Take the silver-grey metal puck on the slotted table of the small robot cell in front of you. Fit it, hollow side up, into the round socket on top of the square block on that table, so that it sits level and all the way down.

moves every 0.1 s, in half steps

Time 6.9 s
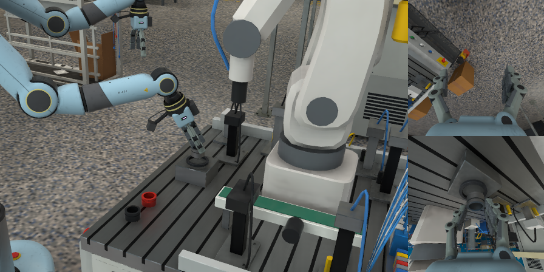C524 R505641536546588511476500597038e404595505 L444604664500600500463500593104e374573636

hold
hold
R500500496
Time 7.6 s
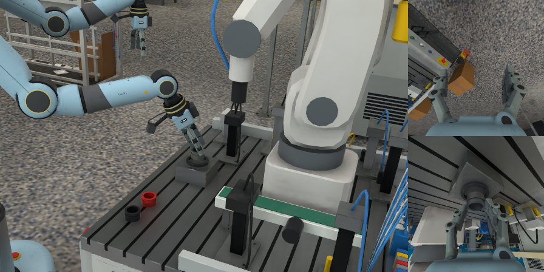C524 R505642535546588511476500597038e403595504 L444604664500600500463500593104e374573636

R500508496
R500508498
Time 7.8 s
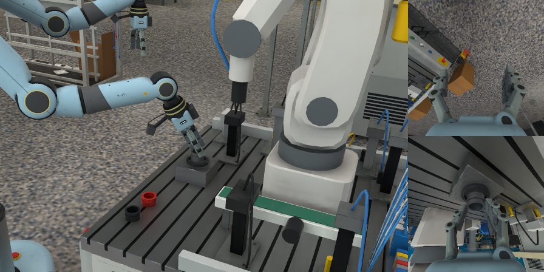C524 R505643534546588511476500597038e403595504 L444604664500600500463500593104e374573636

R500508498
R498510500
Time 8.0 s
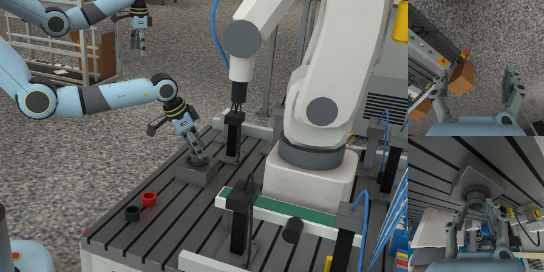C524 R505644534546588511476500597038e403595504 L444604664500600500463500593104e374573636

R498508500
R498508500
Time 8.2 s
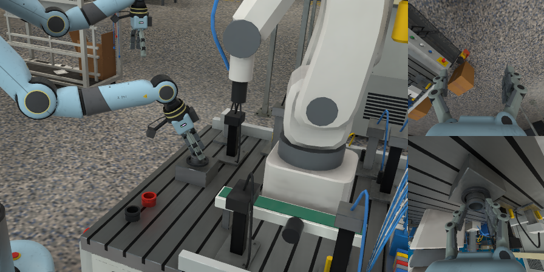C524 R505645534546588511476500597038e403596504 L444604664500600500463500593104e374573636

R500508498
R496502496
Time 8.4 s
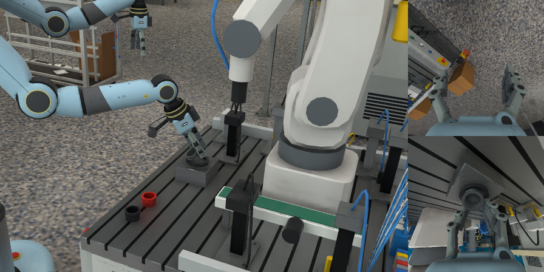C524 R506645535548587513476499597031e404595505 L444604664500600500463500593104e374573636

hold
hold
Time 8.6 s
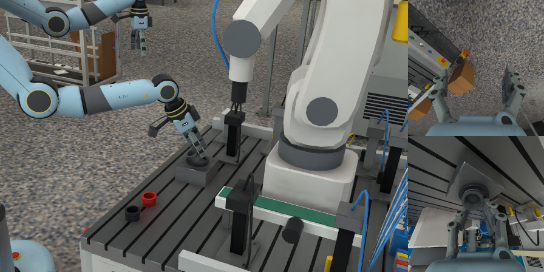C524 R507645535548587512476500597028e404595505 L444604664500600500463500593104e374573636

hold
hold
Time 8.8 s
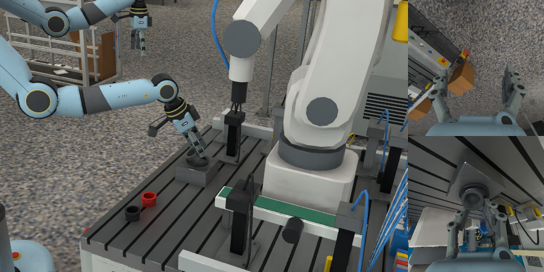C524 R507644535548587512476500597029e404595505 L444604664500600500463500593104e374573636

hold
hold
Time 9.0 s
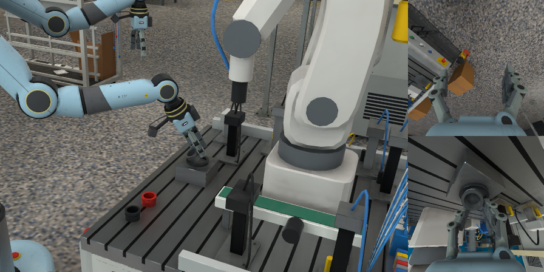C524 R507644535548587512476500597029e404595505 L444604664500600500463500593104e374573636

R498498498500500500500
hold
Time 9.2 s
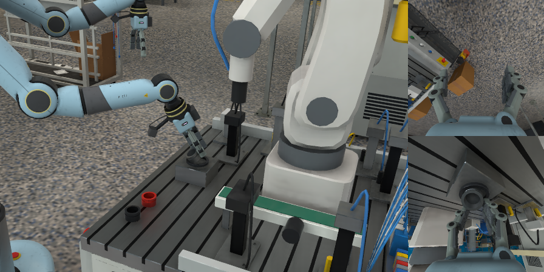C524 R507644535548587513476499597028e404595505 L444604664500600500463500593104e374573636

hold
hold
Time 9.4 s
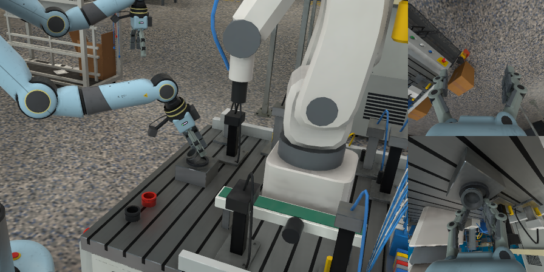C524 R507644535548587513476499597028e403595504 L444604664500600500463500593104e375573636

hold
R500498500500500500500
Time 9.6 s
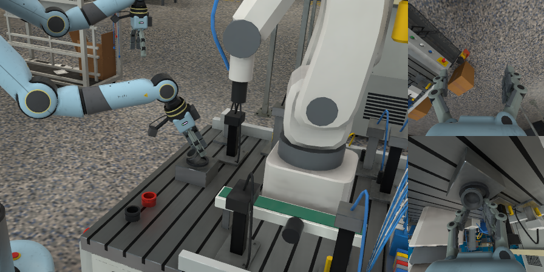C524 R507644535548587513476499597028e404595504 L444604664500600500463500593104e375573636

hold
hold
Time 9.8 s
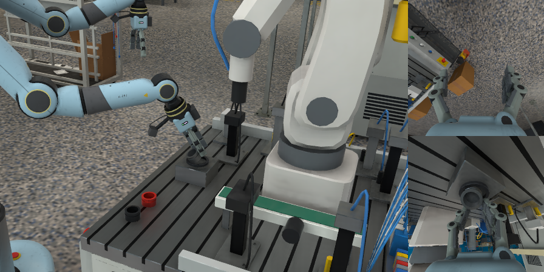C524 R507644535548587513476499597027e404595505 L444604664500600500463500593104e374573636

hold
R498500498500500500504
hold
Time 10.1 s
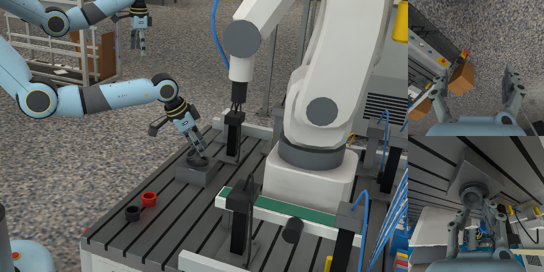C524 R507644535548587513476499597027e404595505 L444604664500600500463500593104e374573636

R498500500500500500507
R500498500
